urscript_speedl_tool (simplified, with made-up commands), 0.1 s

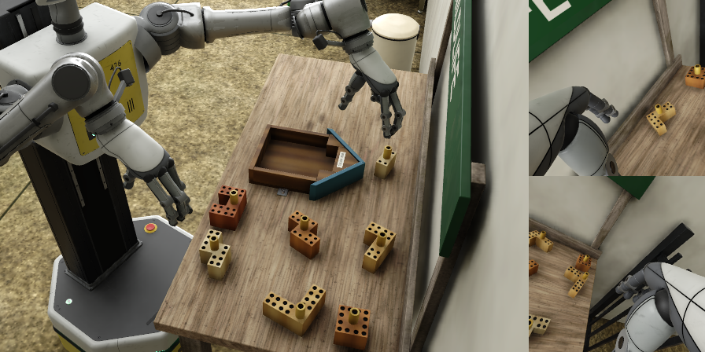R -189 683 656, 0 100 0, 82 0 -58, 104, tips 9 -10 133, 25 112 135, 7 113 135, -11 113 131. L 211 737 933, -11 99 -5, -77 -5 64, 104, tips 9 10 133, 26 -112 135, 6 -113 135, -11 -44 71. Camera 994, 0 70 72, 100 1 0

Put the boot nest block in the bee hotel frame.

right: speedl(in_tool([-0.004, 0.000, 0.000, 0.00, 0.00, 0.00]), a=5)
right: rq_move(0)
right: set_thumb([0.000, 0.000, 0.000])
right: set_index([0.000, 0.000, 0.000])
right: set_middle([0.000, 0.000, 0.000])
right: set_ring([0.000, 0.000, 0.000])
left: speedl(in_tool([0.189, -0.291, 0.192, 0.01, -0.13, 0.19]), a=5)
left: rq_move(0)
left: set_thumb([0.000, 0.000, 0.000])
left: set_index([0.000, 0.000, 0.000])
left: set_middle([0.000, 0.000, 0.000])
left: set_ring([0.000, 0.000, 0.000])
